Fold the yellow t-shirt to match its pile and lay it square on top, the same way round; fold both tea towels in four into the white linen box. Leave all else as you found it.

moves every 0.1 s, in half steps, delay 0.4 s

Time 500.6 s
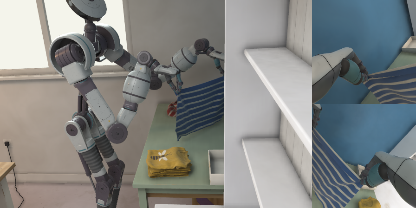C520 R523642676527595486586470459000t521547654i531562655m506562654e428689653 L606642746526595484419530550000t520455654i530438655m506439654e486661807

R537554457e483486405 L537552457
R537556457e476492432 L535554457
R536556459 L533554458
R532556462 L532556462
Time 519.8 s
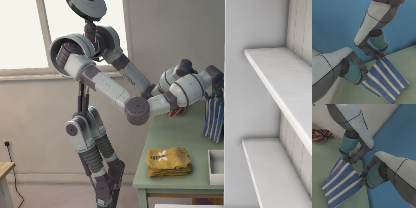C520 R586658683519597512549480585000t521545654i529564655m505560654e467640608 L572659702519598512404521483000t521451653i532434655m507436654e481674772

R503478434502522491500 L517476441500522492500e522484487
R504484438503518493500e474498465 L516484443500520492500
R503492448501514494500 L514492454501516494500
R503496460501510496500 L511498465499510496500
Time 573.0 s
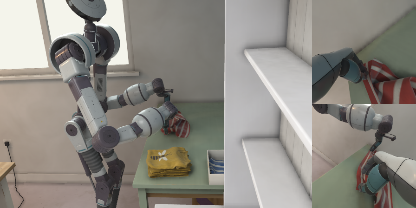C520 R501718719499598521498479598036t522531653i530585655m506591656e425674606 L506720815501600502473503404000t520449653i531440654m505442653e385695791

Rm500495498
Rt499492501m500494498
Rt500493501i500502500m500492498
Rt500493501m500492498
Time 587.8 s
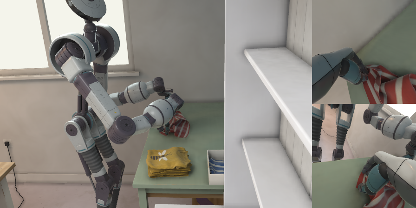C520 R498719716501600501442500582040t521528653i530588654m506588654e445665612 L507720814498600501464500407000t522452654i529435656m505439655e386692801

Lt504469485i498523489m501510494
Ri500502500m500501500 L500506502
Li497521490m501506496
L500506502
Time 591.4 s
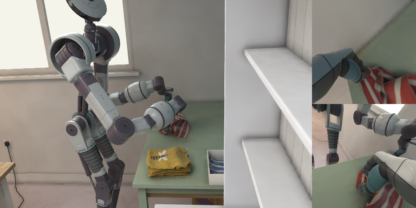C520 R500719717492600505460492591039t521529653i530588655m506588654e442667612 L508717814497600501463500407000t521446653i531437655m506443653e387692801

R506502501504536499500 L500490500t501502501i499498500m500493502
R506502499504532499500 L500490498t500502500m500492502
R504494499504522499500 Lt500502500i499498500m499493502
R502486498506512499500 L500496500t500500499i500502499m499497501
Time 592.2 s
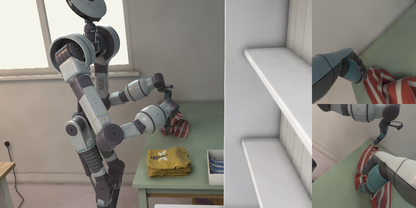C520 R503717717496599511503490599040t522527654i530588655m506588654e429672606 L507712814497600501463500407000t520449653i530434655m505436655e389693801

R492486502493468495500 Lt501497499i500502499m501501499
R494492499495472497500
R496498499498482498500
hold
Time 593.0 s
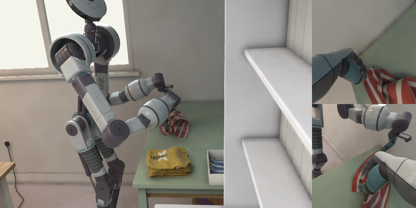C520 R501711717499600505477495597039t521528654i530588655m506588654e438667607 L507712814497600501464500407000t520448652i531435655m506436654e389693801

R487502495497478503500 L493504495500504498500t501524501i500480501m500479501
R489504496497476503500 L493504495500504498500t500522500i499480500m500486499
R491506498497476503500 L493506495500504500500i499488499m500489499
R495508497496476501500 L493508495500504500500t501504500i499495499
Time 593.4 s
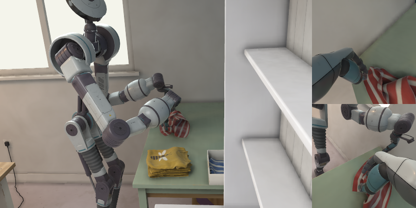C520 R500711716499600504470496595039t521528654i530588655m506588654e439666607 L507712814497600502463501407002t521453653i531430655m506430655e388692801

R496510499496478501500 L495510497m500495500e485496507
R498514500496486501500 L496512499500502498500
R500516502497492503500 L498512500
R500516502498494502500 L498514500
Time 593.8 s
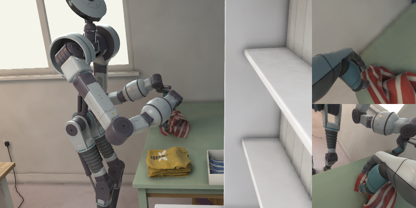C520 R498712715498600501454498589039t521528654i530588655m506588654e444664609 L505713813498600502460501408042t521474653i530411655m506413654e385692801

R500516500 L500514500
R500514500 L500514500
R500514500 L500512500
R500510500 L500510500
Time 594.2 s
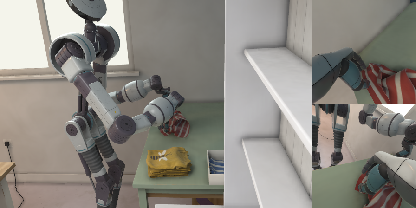C520 R497715716496600499447499585039t521528654i530588655m506588654e446664611 L505715813499600502459501409042t522473653i530411655m506411654e382691802

R500508500 L500508500
R500504500
L500502500
hold
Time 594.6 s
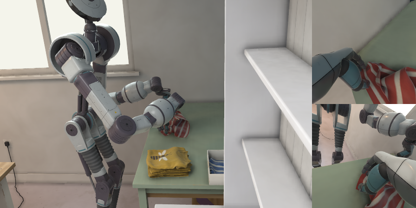C520 R497718715496600499446499584039t521528654i530588655m506588654e446665612 L505718813499600502459501409042t522473653i530411655m506411654e382691801

hold
R500502500 L500502500
R500504500 L500506500
R500506500 L500508500
R500508500 L500508500
R500508500 L500506500
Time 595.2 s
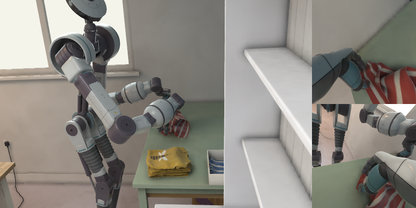C520 R497718715496600499446499584039t521528654i530588655m506588654e446665612 L505719813499600502459501409042t522473653i530411655m506411654e381691801

R500508500 L498508500
Rt500500499
R500508500 L500508500
Lt499501500
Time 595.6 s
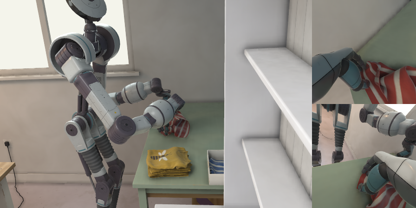C520 R497719715497600499446499584039t521528654i530588655m506588654e445665612 L505720813499600502459501409042t521473653i530411655m506411654e381691801

Rt501500500
hold
hold
Rm500501501
R500506500498500500500 L500508500500500502500
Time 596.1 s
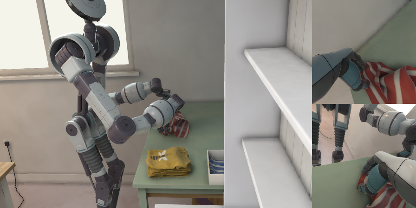C520 R497719715497600499446499584040t521528653i530588655m506588654e445665612 L505720813499600502459501409042t522473653i530411655m506411654e381691801

L500506500498500502500
Rt501500501 Li500501500
hold
Rm499502501
Rt501500500
Rt501500500
R500508500500500500500
Rt500504500i500496500m500497500 Lt500497500i500503500m500503500
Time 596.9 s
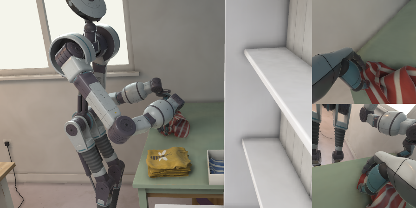C520 R497719715497600499446500584039t521528653i530588655m505588654e445665612 L505720813499600501459501409042t521473653i530411655m506411654e382691801

Rt500506500i500494500m500493500 L500508500t500493500i500507500m500506500
R500506500i500494500 Lt500490500i500510500m500509500
Rt500506500i500494500 Lt500495499i500503499m500501500
Rt500505500i500495500m500495500 Lt501484496i500510497m500505498
R500508500t500505500 Lt503473492i500516495m500508497
Rt501506499i500496499m501498500 L500506502t503471491i500518495m500510497
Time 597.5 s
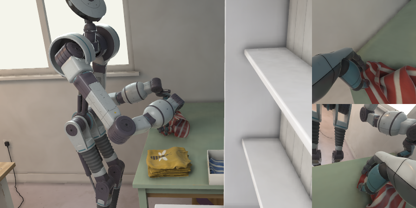C520 R497719715498600498446500584031t521531654i530582655m505582654e445665612 L505720813499600501459501409032t521469653i530416655m506416654e382691801

Rt502517495i500489496m501495498
R500506500t502525492i499484495m501492497 L500504502t501487495i500509497m500504499
Rt501516495i499489497m500494498 Lt500490496i499508498m500503500
R500506498t500505499i500496499 Lt500493498i499507499m500501501
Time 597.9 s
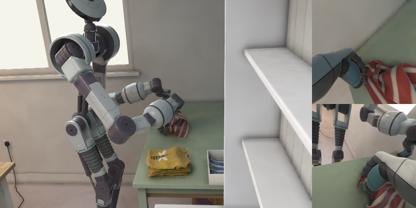C520 R497719715498600498446500584022t521535654i530577655m505579655e445665612 L505720812498600501459500409002t523449649i530429651m506424651e381691801

Rt500501500i500498500m500499500 L500506500t499497500i500505500
R500506498t500498501i500500501m500500501 L498508500t499500501i500502500m500499501
R500508498t500496502i500501501 Lt499502502i500500501m500499502
Rt500496502 Lt499503502i500499501
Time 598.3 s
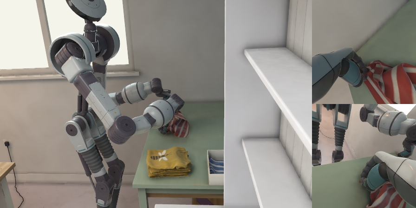C520 R497720716497600499446500584001t522550650i529568652m506574652e445665612 L505720813499600501459500409000t523449649i529429652m506428652e381691801

Rt500496501i500502501m500500501 L500508500t499504501i500498501
Rt500496501 Lt499504501i500498501
Ri500503501
R500508498t500496501 Lt500504502i500497502m500499501
R500506498m500501501
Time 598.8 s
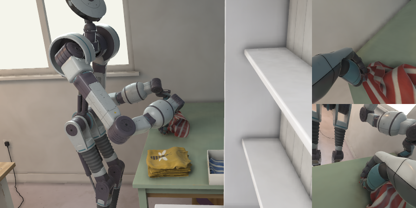C520 R497720716497600499446499584004t522546651i529568653m506573653e445665612 L505720813499600501459501409002t522452651i530431653m506427653e381691801

Lt500504502
L500508500
R502508500i500503501 Li500497501m500500501
hold
Rt499497501 Lm500501500
Lt499503501i500498501
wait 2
Rt499498501i500502501 Lt500502500i500499501m500501500
Rt500506498i500497499m500498500 L498508498t500493498i500504499m500503499
R500506500t501516495i500490497m500495499 L498506498t502483494i500510496m500507498
Rt503526490i500484494m500491497 Lt503474489i500516493m501509496
Ri500486494 L500506500t503474489i499517493m501508497
Rt502522491i499485494m500495498 Li499517493
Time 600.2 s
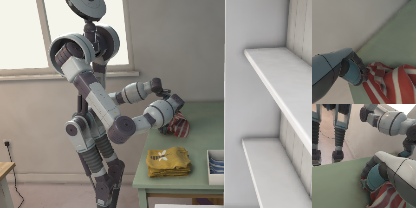C520 R497719716497600499446500584007t522544652i529569653m506574653e445665612 L505720813499600501459501409003t522453652i529431654m506428654e381691801

Rm500497499
Rt503522491i499484494m500496499 Li500518493
Ri500483493 Lt503474489m500505498
Rt504523491m501496499
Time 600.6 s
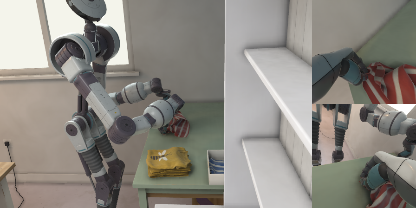C520 R497720716497600499446500584000t522551651i530566653m506566651e445665612 L505720813499600501459500409000t522450652i529432653m507435652e381691801

Ri500483493
Rm501496498 Li499518492
Rt504524490i500482492m500495498
hold
R502500500 L502500500500500500500m500505498e500498508
R502492500502502498500i501481492 L502492498500498498500e502494520
R502482500503506495500 L501482496t502473489e504496518
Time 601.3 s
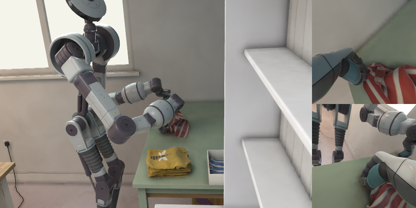C520 R497719715497600499446500584000t521551651i528566654m506565652e445665612 L505720813499600501459501409000t523450652i531432654m506436652e381691801

R500474500503510495500 L499474496500498498500e508500506
R498472498502514498500 L499470494500496500500i498519492e512504497
R500474498502518500500 L502470491500494500500t502473488m500505497e517504494
R502476500502518500500 L504474491e519504494
R500480500500516502500 L503480493500496502500e515506495
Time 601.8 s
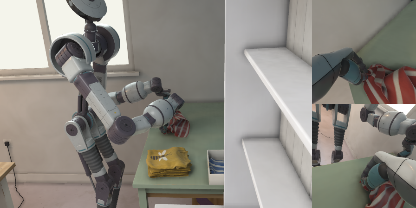C520 R498717715499600500449500586000t520551651i526566654m506564652e444665610 L505717812500600501460501408000t523450652i531432654m506436652e382691803

R500484502500512502500 L501484496e513506495
R502484502500510500500 L503484495500498500500e514504497
R500494500500506500500 L499492496e508502498
L500498498e504500499
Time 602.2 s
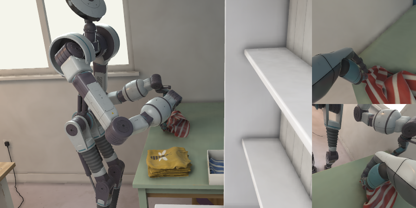C520 R498711715500600500459500591000t520551651i526566654m506564652e442665607 L505711811500600501463501407000t522449652i532432654m506436652e385692802

Le502500500
R500500500
hold
hold
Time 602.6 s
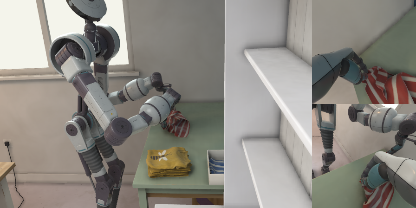C520 R498709715499600500465500594000t520551651i526566654m506564652e441665607 L505709810500600501464501407000t522449652i532432654m505436652e387692802

hold
R500498500500502500500 L502498500
R503482497502510500500 L512482497502498500500
R509462494502518500500 L525462492505498497500
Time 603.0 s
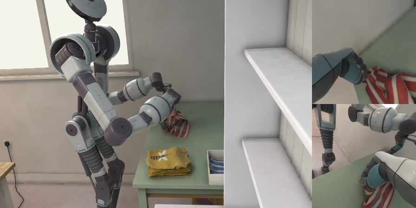C520 R498709715500600500465500594000t520551651i526566654m506564652e441665607 L506709810500600501464501407000t522449652i532432654m505436652e387692802

R512444491502524500500 L538446487509500496500
R514438491504528501500 L546438484511500495500e569514470
R514434491504532501500 L551434482514500497500e578514466
R512434491504532501500 L553434480514502497500e581508480
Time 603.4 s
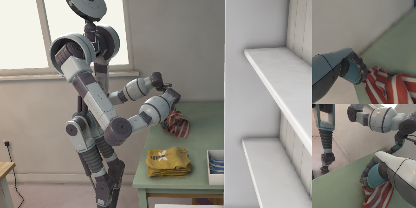C520 R499706715500600501469499595000t520551651i526566654m506564652e440664605 L507706810501600502465502406000t522449652i532432654m505436652e391693801

R512434491504530499500 L555436481511506495500e576508473
R513436493504526499500m500495498 L555440481509510496500e571506470
R512438491504524499500 L559440479509514496500
R512440491506524499500t505525490 L561440478509514496500e569498480
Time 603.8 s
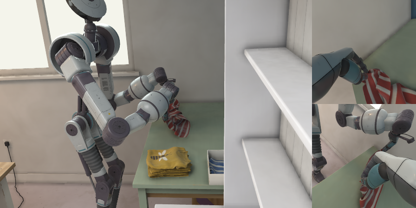C520 R502693713500600503490497599000t520551651i526566654m506564652e439662601 L517693806504599511465511407000t522449652i532432654m505436652e407695797

R511444493506526499500m501495498 L561444478509514494500e567500462
R510444492506526499500i503480492 L562444476509514494500
R510444492504524499500t505525489 L562444476509514494500
R511442495504524499500m501494497 L564442475509514494500
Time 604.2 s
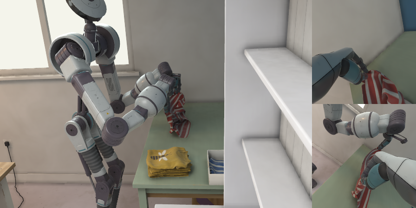C520 R504679711501600506509494599000t519551651i526566654m505564652e439660598 L529679802508598518458519411000t522449652i532432654m505436652e423695792

R512446497504524499500t504525489 L564448473507514496500e565484479
R512448497506524499500m500493497 L564450473505514497500e562488457
R512448497505524497500 L563448469503514495500e563484461
R510452498503524497500i493485493 L562452467501516496500
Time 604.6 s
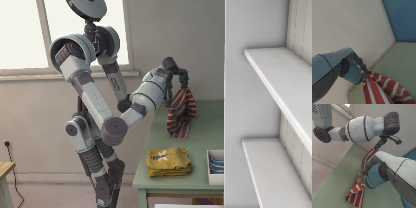C520 R507667710503600509527491596000t521552652i535562653m506565653e439659596 L543667798514596523451527417000t522449652i532432654m505436652e438693789

R508450500503524497500 L564450467502516498500
R509450502503524497500t504525489 L564452467502514498500
R511454502503524497500i497482492 L564454465502514498500
R510454500503524497500 L563454461501516496500
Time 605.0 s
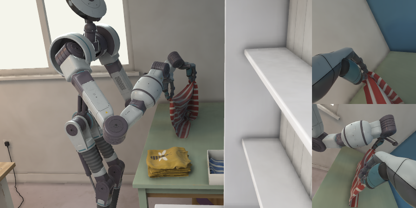C520 R509656709506599512543487589000t521552652i536561653m506564653e441657597 L556656791518595525443530423000t522449652i532432654m505436652e452690782

R511454502503524497500t505525489 L563454461501516496500e557470491
R511454502503524497500i494485493 L563456461502516498500e557468491
R513456503505524495500 L565456461500516498500e558464485
R515456505505524495500m501493497 L564458457498516498500
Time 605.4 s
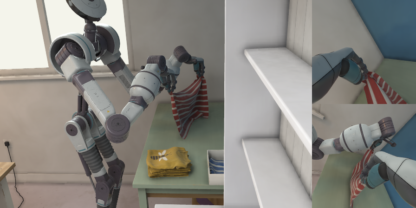C520 R511646710510599512558484580000t521552652i534562654m505564653e444656599 L570646784521595524436532430000t522449652i532432654m505436652e465683778

R515460505505522495500 L558460458498514500500
R513466503505520495500 L551466462498512500500e547464498
R509474504503516495500m501492496 L540472470498510498500e537470508
R505480505501514496500 L530480479498508498500
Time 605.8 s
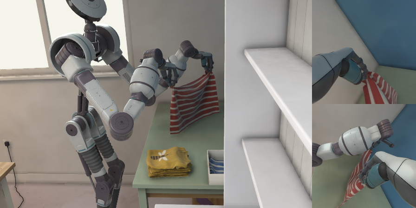C520 R514636710514598514570480568000t520553651i536560653m505564653e449655602 L584636776525594522429533438000t522448652i532433654m505436652e478676775

R503488503 L515490486
L505496495
L500500498500502500500
L500500500
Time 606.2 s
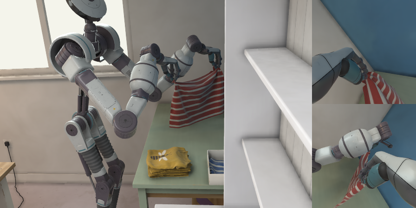C520 R517629711519597514578476558000t521553651i536560653m506565653e453655606 L594629768526595519424532444000t522448652i532433654m505436652e486669774

R500500500
L500500502500500498500
hold
hold
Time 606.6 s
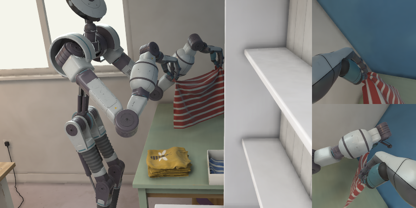C520 R517628711520597514579476556000t521553651i536560653m506565653e453654606 L595629767526595519423532445000t522448652i532433654m505436652e487669773

hold
hold
hold
hold
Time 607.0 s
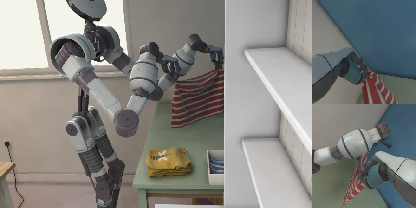C520 R517628711520597514579476556000t521553651i536560653m506565653e453654606 L595629767527595518423532445000t522448652i532433654m505436652e487669774

hold
hold
hold
hold
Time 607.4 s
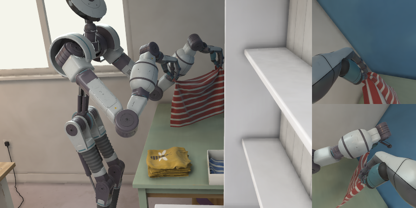C520 R517628711520597514579476556000t521553651i536560653m506565653e453654606 L595629767527595518423532445000t522448652i532433654m505436652e487669774

hold
hold
hold
hold
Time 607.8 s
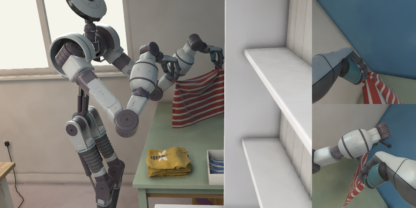C520 R517628711520597514579476556000t521553651i536560653m506565653e453654606 L595629767527595518423532445000t522448652i532433654m505436652e487669774

hold
hold
hold
hold
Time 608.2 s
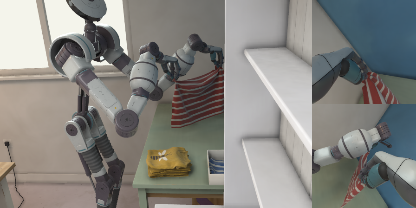C520 R517628711520597514579476556000t521553651i536560653m506565653e453654606 L595629767527595518423532445000t522448652i532433654m505436652e487669774

hold
hold
hold
hold
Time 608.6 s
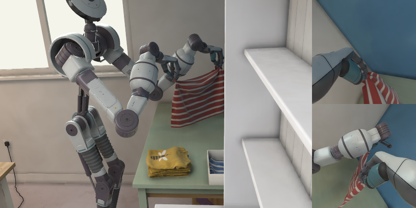C520 R517628711520597514579476556000t521553651i536560653m506565653e453654606 L595629767527595518423532445000t522448652i532433654m505436652e487669774

hold
hold
hold
hold
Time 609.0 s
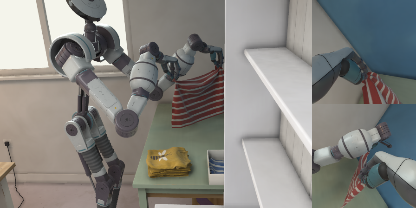C520 R517628711520597514579476556000t521553651i536560653m506565653e453654606 L595629767527595518423532445000t522448652i532433654m505436652e487669774

hold
hold
hold
hold
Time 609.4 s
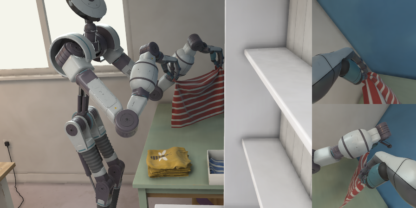C520 R517628711520597514579476556000t521553651i536560653m506565653e453654606 L595629767527595518423532445000t522448652i532433654m505436652e487669774

R498500498
R495500497 L502500502
R495500497 L505500503
R495500495 L507500505
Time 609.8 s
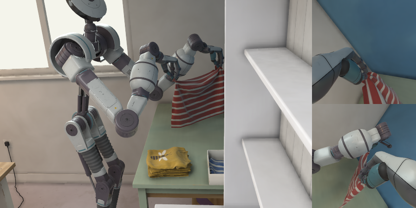C520 R517628711520597514579476556000t521553651i536560653m506565653e453654606 L595629767527595518423532445000t522448652i532433654m505436652e487669774

R495502495 L507500505
R495502495 L505500503
R493500497 L505500503
R493500495500500502500 L505500503
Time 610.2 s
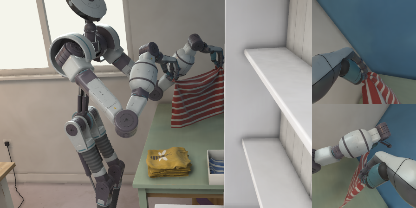C520 R516628711520597514579475556000t521553651i536560653m506565653e453654605 L596629767527595519423532445000t522448652i532433654m505436652e487669774

R493500495 L505502503
R495502495 L505502503
L505500503502500498500
hold
